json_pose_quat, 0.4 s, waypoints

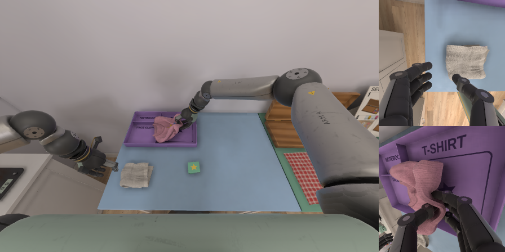R 607 51 846, 0 47 -88, -1 -88 -47, 1, tips 0 -14 143, 23 -9 141, 0 5 148, -23 -7 143. L 325 359 885, 0 -9 -100, -1 -100 9, 41, tips 0 30 145, 23 -28 147, 0 -28 146, -23 -28 146. Base. Head 0 52. Camera 130 2 1444, 62 0 -79, 0 -100 0
{"right": {"position": [0.607, 0.051, 0.846], "rotation": [0.244, -0.970, 0.006, -0.001], "gripper": 0.001, "thumb": [0.000, -0.014, 0.143], "index": [0.023, -0.009, 0.141], "middle": [0.000, 0.005, 0.148], "ring": [-0.023, -0.007, 0.143]}, "left": {"position": [0.325, 0.359, 0.885], "rotation": [0.046, 0.999, -0.003, 0.000], "gripper": 0.041, "thumb": [0.000, 0.030, 0.145], "index": [0.023, -0.028, 0.147], "middle": [0.000, -0.028, 0.146], "ring": [-0.023, -0.028, 0.146]}, "base": [0.000, 0.000, 0.000], "head": [-0.002, 0.901]}

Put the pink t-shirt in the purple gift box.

{"right": {"position": [0.606, 0.036, 0.835], "rotation": [0.183, -0.983, 0.006, 0.000], "gripper": 0.000, "thumb": [0.000, 0.005, 0.133], "index": [0.023, -0.010, 0.140], "middle": [0.000, -0.013, 0.139], "ring": [-0.023, -0.013, 0.139]}, "left": {"rotation": [0.045, 0.999, -0.003, 0.000], "gripper": 0.040}}
